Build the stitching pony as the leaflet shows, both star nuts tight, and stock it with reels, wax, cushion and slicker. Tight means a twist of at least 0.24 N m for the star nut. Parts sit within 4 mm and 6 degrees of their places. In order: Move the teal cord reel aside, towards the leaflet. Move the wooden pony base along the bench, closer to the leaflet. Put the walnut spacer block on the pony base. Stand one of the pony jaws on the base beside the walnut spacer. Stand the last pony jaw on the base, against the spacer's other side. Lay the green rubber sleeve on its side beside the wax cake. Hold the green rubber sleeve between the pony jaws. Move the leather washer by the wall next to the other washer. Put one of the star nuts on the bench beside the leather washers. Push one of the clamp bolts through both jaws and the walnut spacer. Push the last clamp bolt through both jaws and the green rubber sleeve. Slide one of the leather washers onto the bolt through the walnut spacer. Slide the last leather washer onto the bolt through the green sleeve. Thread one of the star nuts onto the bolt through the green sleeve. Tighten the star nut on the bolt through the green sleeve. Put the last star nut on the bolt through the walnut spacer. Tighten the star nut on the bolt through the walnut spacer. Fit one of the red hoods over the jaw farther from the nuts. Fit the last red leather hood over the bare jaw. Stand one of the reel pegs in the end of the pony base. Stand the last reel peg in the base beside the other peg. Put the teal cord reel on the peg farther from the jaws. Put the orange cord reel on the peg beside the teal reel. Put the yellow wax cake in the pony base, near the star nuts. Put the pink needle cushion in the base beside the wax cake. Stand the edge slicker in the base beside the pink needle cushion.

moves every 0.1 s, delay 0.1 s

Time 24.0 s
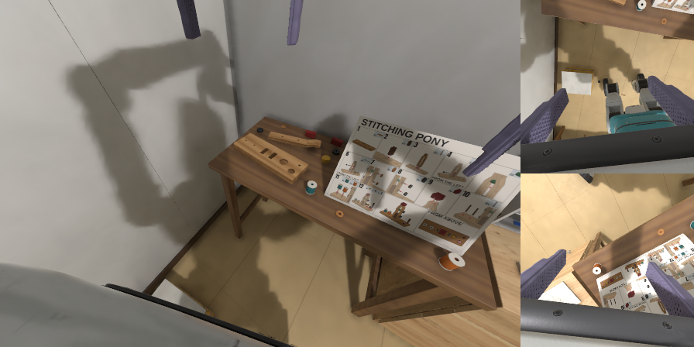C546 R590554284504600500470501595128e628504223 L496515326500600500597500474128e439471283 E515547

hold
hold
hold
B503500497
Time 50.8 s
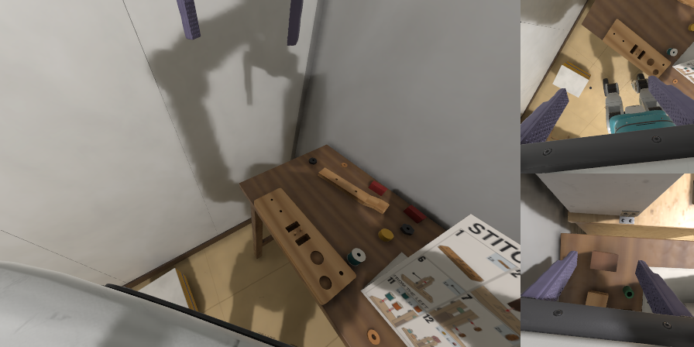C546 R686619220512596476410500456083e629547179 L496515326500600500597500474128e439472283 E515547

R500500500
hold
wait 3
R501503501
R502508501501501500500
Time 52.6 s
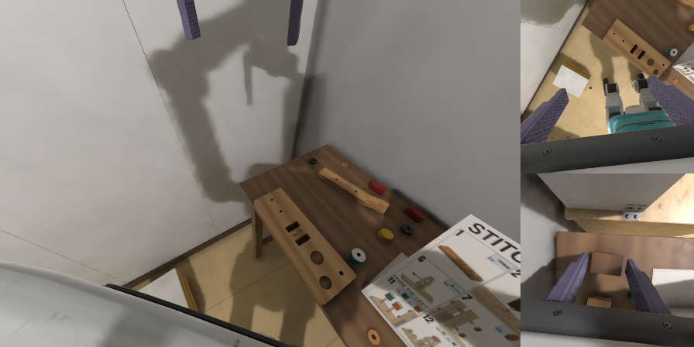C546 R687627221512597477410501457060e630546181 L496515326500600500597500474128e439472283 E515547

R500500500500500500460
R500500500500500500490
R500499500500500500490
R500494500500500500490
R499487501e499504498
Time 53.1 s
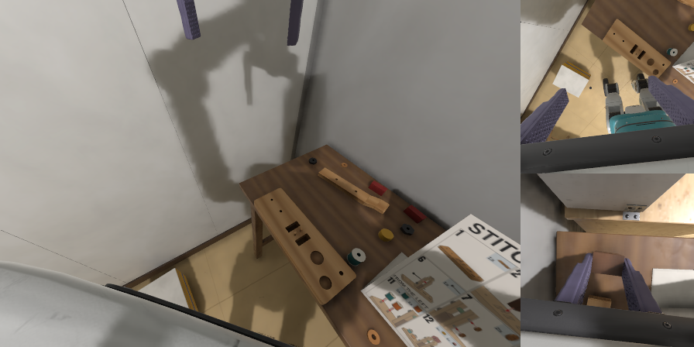C546 R687627221512597477410501457045e630546181 L496515326500600500597500474128e439472283 E515547

R494476511e501503502
R488467523
R481464535499499500500
R476467543499498500500
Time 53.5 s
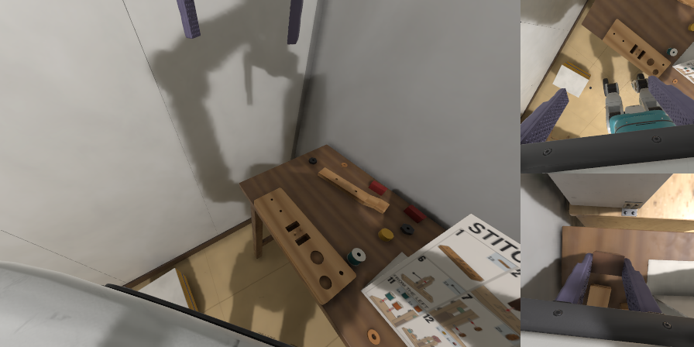C546 R684617226512597477410501457045e630547182 L496515326500600500597500474128e439472283 E515547

R474468548500498500500
R474468548
R474468548500499501500
R474468548500498501500
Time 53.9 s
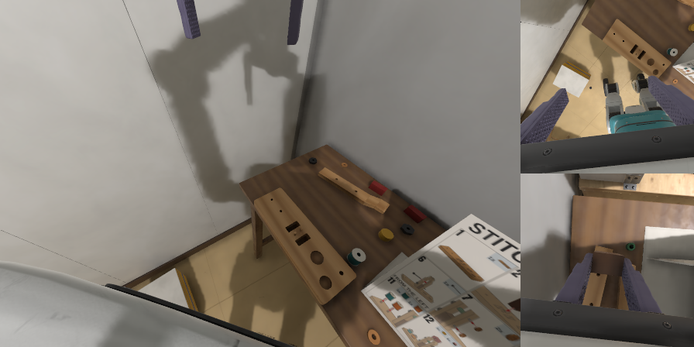C546 R673603246513596477411501455045e634540192 L496515326500600500597500474128e439472283 E515547

R473470548500498501500
R471473548e502478540
R467480548500499500500e499478540
R462486547e496479539
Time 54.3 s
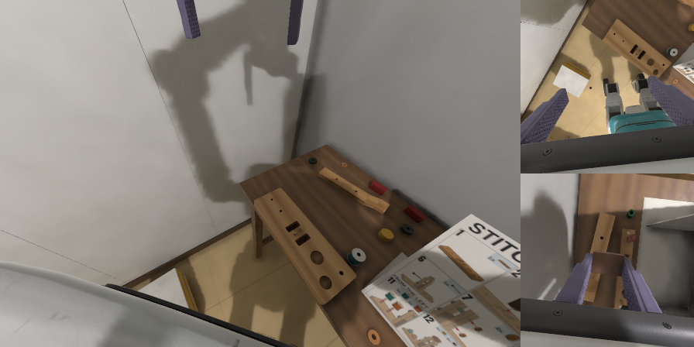C546 R661589267512596477412500452045e637531209 L496515326500600500597500474128e439471283 E515547

R458494545501499500500e494483539
R456500544501499500500
R454506541
R452510540
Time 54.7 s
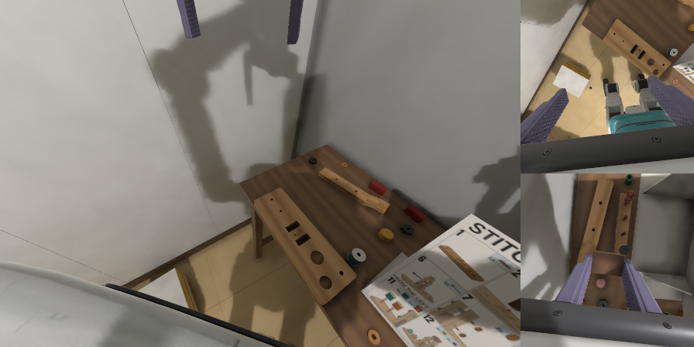C546 R643586287514596477413501451045e634523228 L496515326500600500597500474128e439471283 E515547

R452512539
R452512539e481496542
R451512537e478497541
R449512535e475500540
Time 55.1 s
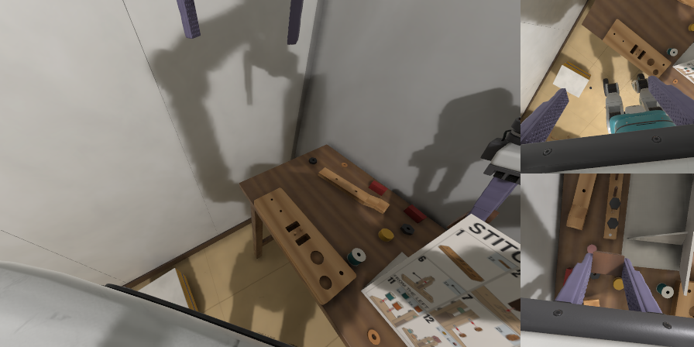C546 R621591305514596477413500451045e627521247 L496515326500600500597500474128e439471283 E515547

R447512530
R444512523
R441512514501499501500
R439512506
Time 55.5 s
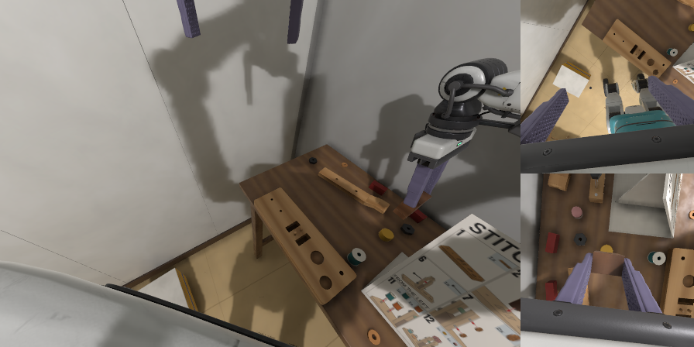C546 R597596318514596477413501451045e615522264 L496515326500600500597500474128e439471283 E515547

R439512499
R439512494500499500500e476501520
R439512492e473500520
R439512492
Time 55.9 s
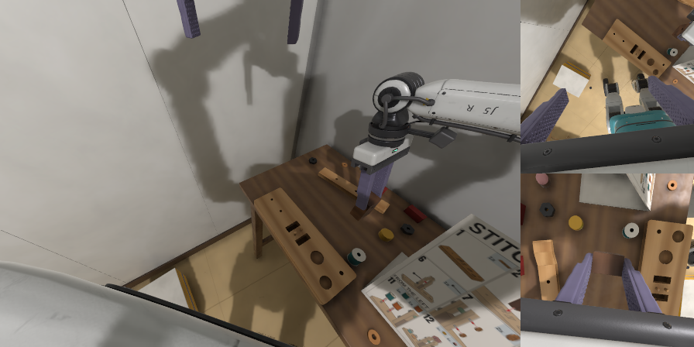C546 R570602318514596478413501450045e605524273 L496515326500600500597500474128e439471283 E515547

R439512492500499501500
R440512493
R447514493
R457516494
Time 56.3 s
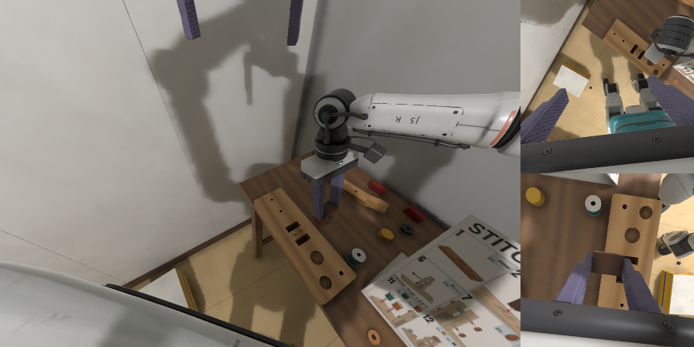C546 R543607314514596478414501449045e590526282 L496515326500600500597500474128e439472283 E515547

R475517497
R493514499
R500508500
hold
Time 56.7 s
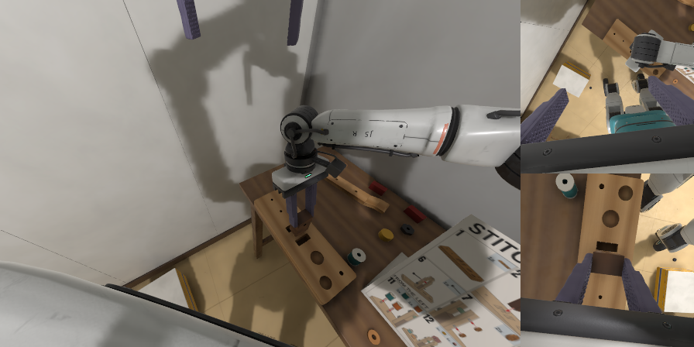C546 R531614313514596478414500449045e582531286 L496515326500600500597500474128e439472283 E515547

R500500500500499500500
hold
hold
R501500500
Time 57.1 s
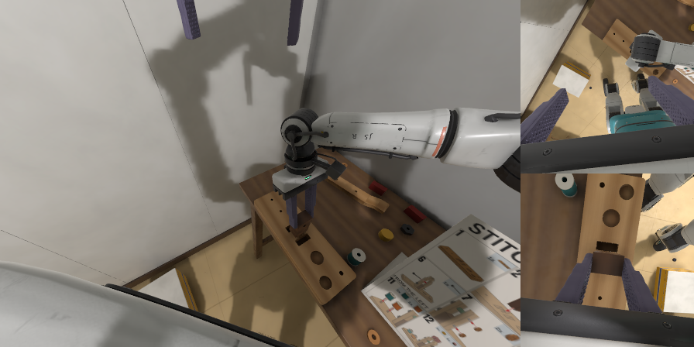C546 R531615313514597478414500448045e582531286 L496515326500600500597500474128e439472283 E515547

R501501500
R500503500
R500505500
R500505500
R500505500
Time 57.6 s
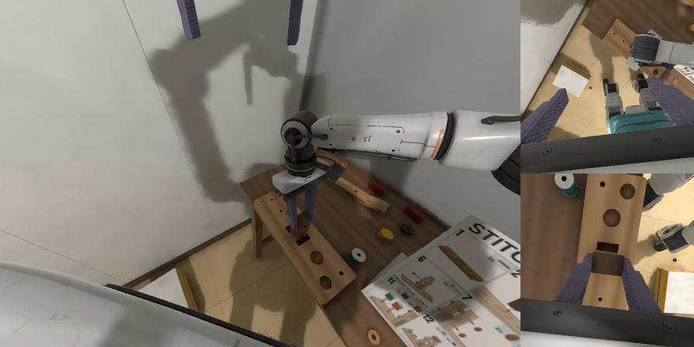C546 R531617313514597478414500448045e582532286 L496515326500600500597500474128e439472283 E515547

R500505500
R500505500
R500505500
R500505500
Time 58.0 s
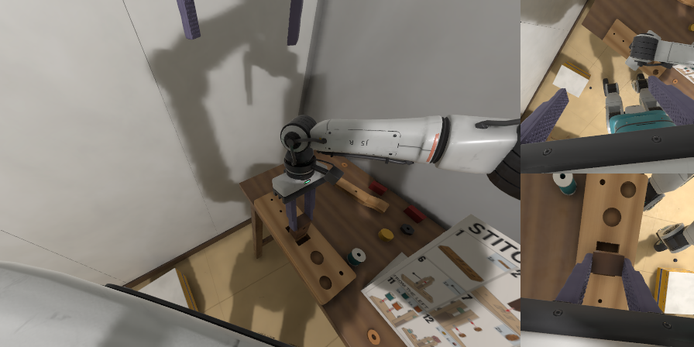C546 R531619313514597478414500448045e581533286 L496515326500600500597500474128e439472283 E515547

R500504500
R500502500
hold
hold
R500500500
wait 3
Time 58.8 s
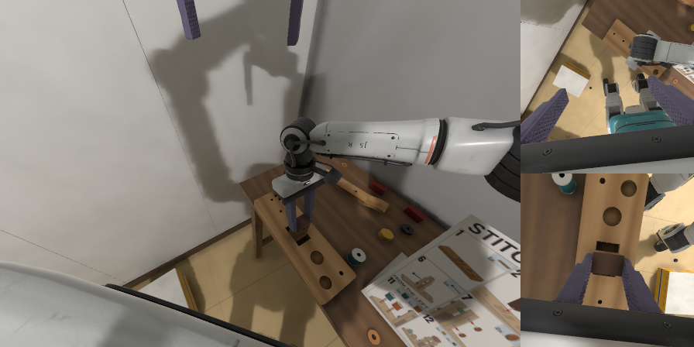C546 R531620313514597478414500448045e581534286 L496515326500600500597500474128e439472283 E515547

R500500500500500500515
hold
hold
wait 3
R500498501 L498503500
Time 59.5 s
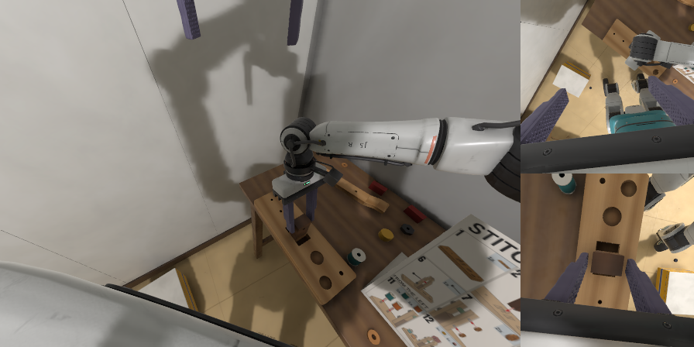C546 R531620313514597478414500448060e581534286 L496515326500600500597500474128e439472283 E515547

R499493502 L492510500e487504506
R500485505501504500500 L484520502e475508509
R506478509503511500500 L473533503e462514512
R516479511504520499500 L467542503e455519511
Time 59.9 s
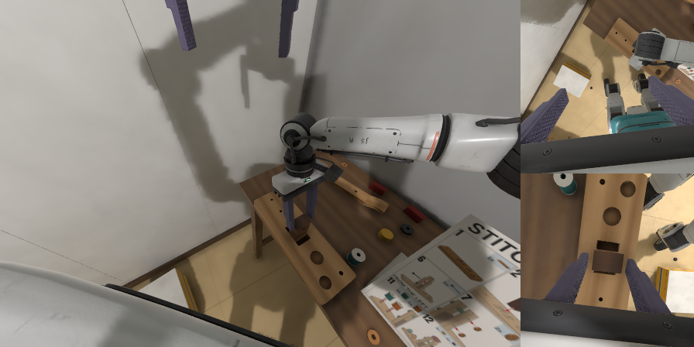C546 R531617314513597478413501450060e581532286 L492520326500600500597500474128e433473285 E515547

R525492511506529499500 L465545503
R531503510508534499500 L468540502e462522507
R534507510508536499500 L477529501e472520508
R534507510507536500500 L487518501
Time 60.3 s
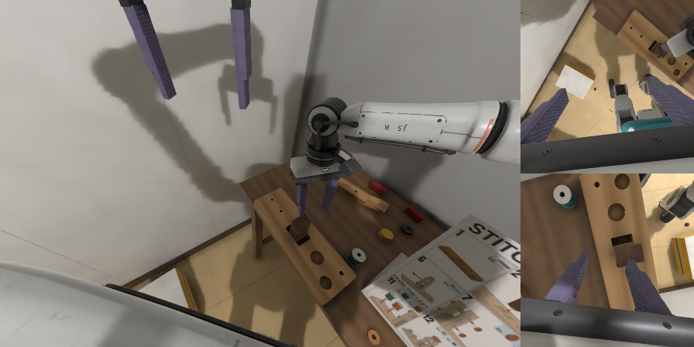C546 R541612319506598483401505489060e592528282 L478539327500600500597500474128e414482289 E515547

R535507510507536500500 L494508501
R535506510506537500500
R534506510505537501500
R534507510505536503500
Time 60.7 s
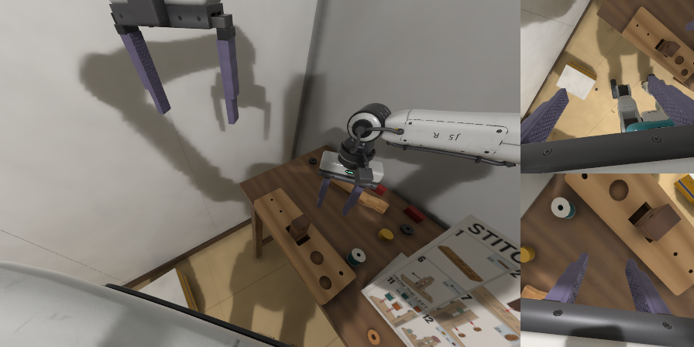C546 R556615323499600492411503545060e605528274 L474544328500600500597500474128e409486290 E515547

R533507510504536504500
R533506510504536504500
R534506510503537504500
R534506510502537505500e516503482
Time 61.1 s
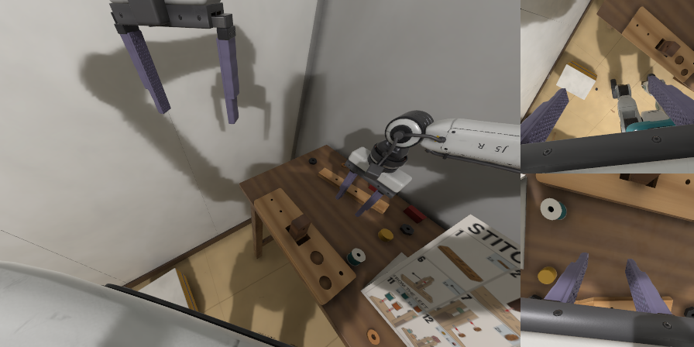C546 R571618328492600501448494585060e615530266 L474544328500600500597500474128e409486290 E515547

R534506511502536507500e514504484
R534505511502536508500e513506485
R534506510500536508500e512508484
R534506510500535509500e510509487
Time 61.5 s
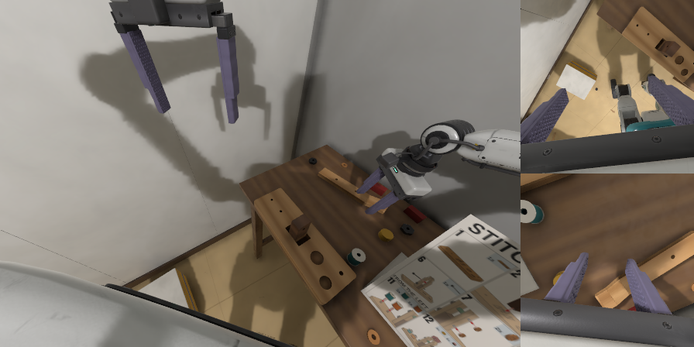C546 R587621332485598511503490599060e622532258 L474543328500600500597500474128e410486290 E515547

R534507510500535510500e509507487
R533508510500535510500
R531513510500533509500
R525516508500526507500
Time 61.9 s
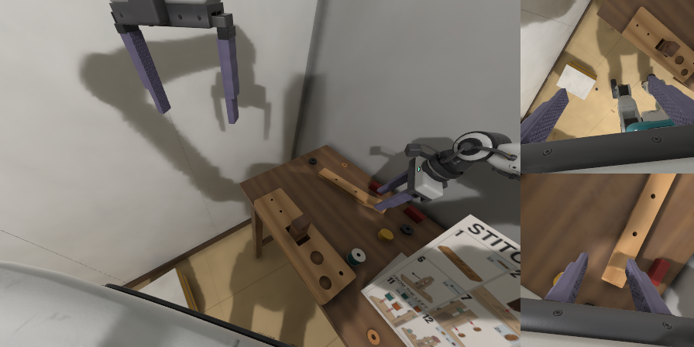C546 R602624337478596520556495583060e626536253 L474544328500600500597500474128e410486290 E515547

R514516504500513504500 L500500500
R504512501
hold
R499501500
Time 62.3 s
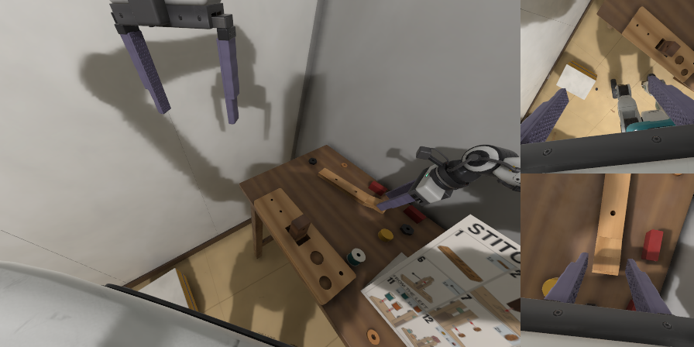C546 R609630339477594525574500567060e626540252 L474544328500600500597500474128e409486290 E515547

hold
hold
R500504501
R500509501
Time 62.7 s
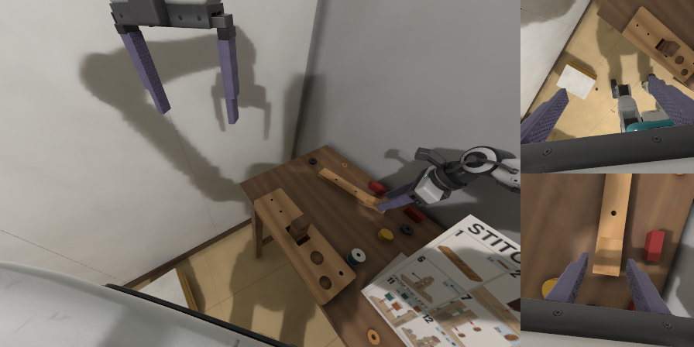C546 R608631339477594525574500567060e626540252 L474544328500600500597500474128e410486290 E515547

R500515501
R500520501
R499518500
R500512500
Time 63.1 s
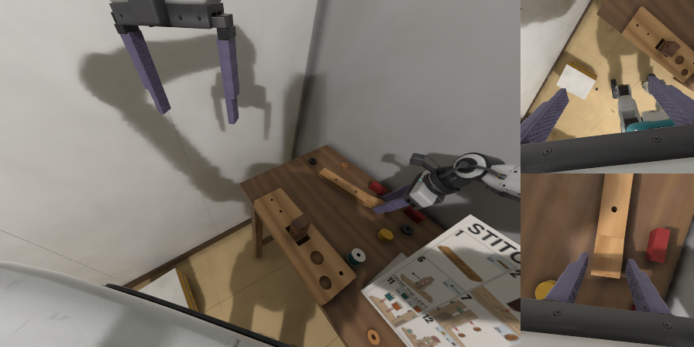C546 R608637339477594525574500567060e625544253 L474544328500600500597500474128e410486290 E515547

R500506500
R500502500
hold
hold
R500500500499500500497
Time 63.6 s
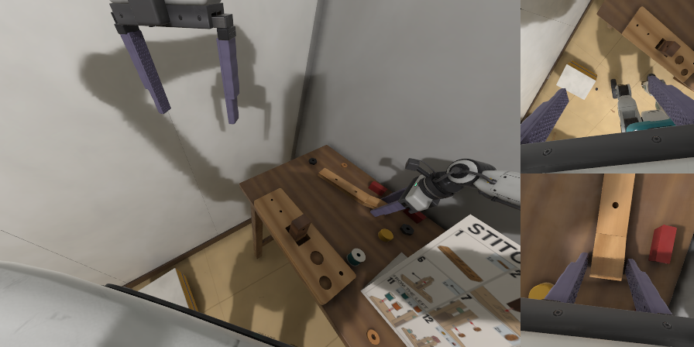C546 R608640340477594525574500567060e624546254 L474544328500600500597500474128e410486290 E515547

R500500500499500500496
hold
hold
hold
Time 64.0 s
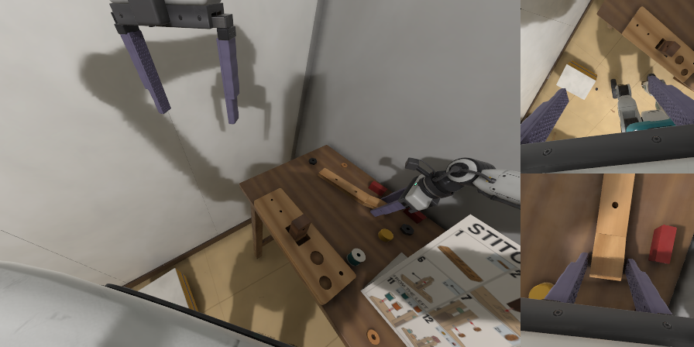C546 R608640340477594525574500567057e624546255 L474544328500600500597500474128e410486290 E515547

R500500500500500500497
hold
R500500500500500500497
hold
